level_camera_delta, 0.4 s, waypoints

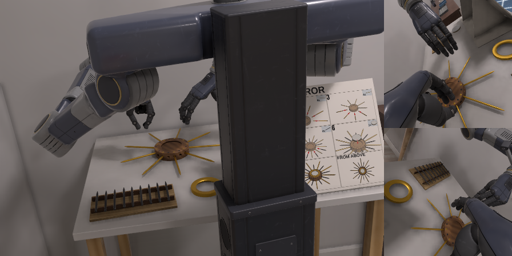R 1 526 1275, -1 100 7, -91 2 -42, 96, tips 15 -26 115, 21 118 116, 4 120 117, -13 121 113, -28 117 92. L -210 535 1275, 0 100 -3, -95 -1 -32, 9, tips 15 -35 124, 23 -58 125, 6 -59 125, -10 -41 65, -21 -39 58. Base. Camera 1479, -4 40 91, 100 9 0

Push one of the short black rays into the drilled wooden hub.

R471504515498533499500t500500499i500501499m500500500r500500500l500501499 L470521413502508500501t500501500i500499500m500499500r500500502l500500500 B500500500
